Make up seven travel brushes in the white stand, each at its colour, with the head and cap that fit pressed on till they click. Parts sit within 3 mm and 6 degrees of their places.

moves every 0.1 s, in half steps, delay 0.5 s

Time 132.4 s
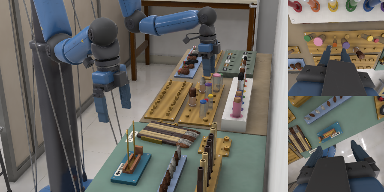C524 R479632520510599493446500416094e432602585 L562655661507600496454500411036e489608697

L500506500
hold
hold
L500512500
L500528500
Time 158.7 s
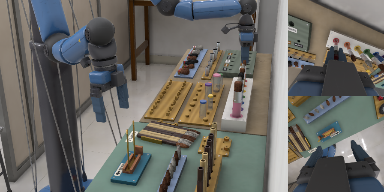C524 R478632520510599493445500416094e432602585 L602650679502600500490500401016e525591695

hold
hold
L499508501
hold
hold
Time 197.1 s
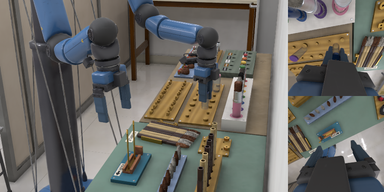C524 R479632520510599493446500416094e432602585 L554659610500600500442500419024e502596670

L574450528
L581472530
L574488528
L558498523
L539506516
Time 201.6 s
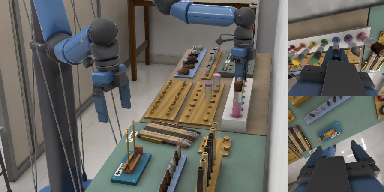C524 R479632520510599493445500416094e432602585 L587648623500600500442500419024e522583669

L499508501
L499514501501500501510
L499512501501500501509
hold
L499500501
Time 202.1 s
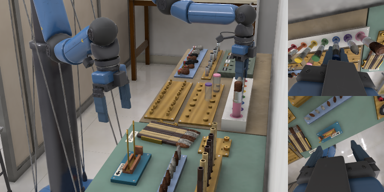C524 R479632520510599493445500416094e432602585 L587646623500600500442500419024e523583669

hold
hold
hold
hold
hold
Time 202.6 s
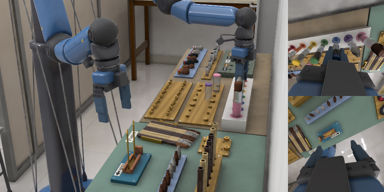C524 R479632520510599493445500416094e432602585 L587648622499600500442500419024e523583669

L500500500
L493498507
L479492516
L459494532500498500505
L441496551500494500500
L428508567500490500500
L428522575500486500500
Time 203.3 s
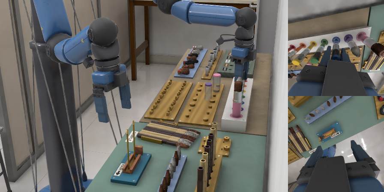C524 R479632520510599493446500416094e432602585 L587648623499600501442500419033e523582669

L437532573500484500500
L448534562500484500500
L459530547500488500500
L473526533500492500500
L485522519
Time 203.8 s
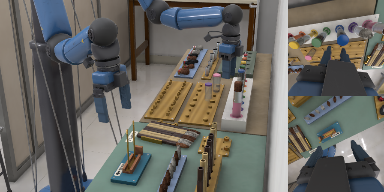C524 R479632520510599493446500416094e432602585 L575648633499600500445500416036e510596678

L494516508501498501500
L499510501
L500504500
hold
hold
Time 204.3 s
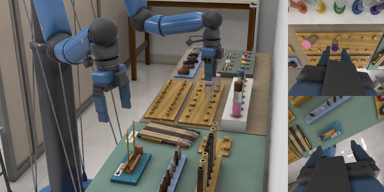C524 R479632520510599493446500416094e432602585 L562656648500600500456500410038e495605691

hold
L500514500
L500528500
L500536500499500499500
L500538500
L500534500
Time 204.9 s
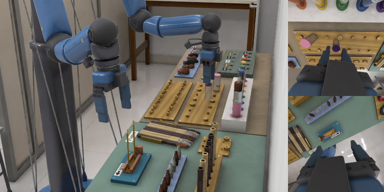C524 R479632520510599493446500416094e432602585 L561658649499600500457500410038e494606691

L500524500500500500462
L500514500
L500508500
hold
hold
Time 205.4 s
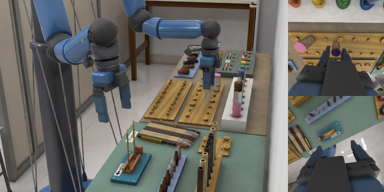C524 R479632520510599493446500416094e432602585 L561666649500600500457500410038e494606692

hold
hold
hold
L499484499
L502462496
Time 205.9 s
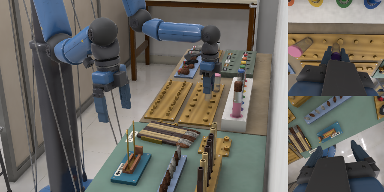C524 R479632520510599493446500416094e432602585 L562670649500600500457500410028e494606692

L508436485
L513416475
L517406468
L519402464
L522402459
L525408453
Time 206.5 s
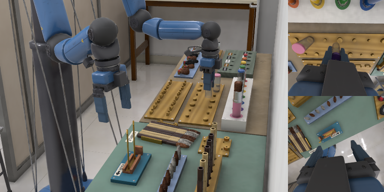C524 R479632520510599493446500416094e432602585 L562664648500600500457500410027e494606691

L532420439
L538436428
L544456417
L547474415
L542488422
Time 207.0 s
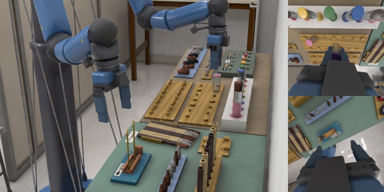C524 R479632520510599493445500416094e432602585 L567638639500600500457500410027e502601684

L536496435
L524506455
L513514472
L506514489
L503510497
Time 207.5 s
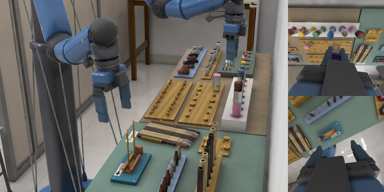C524 R479632520510599493445500416094e432602585 L578625618499600500457500410027e517587668

hold
hold
hold
L501506501
L501512501
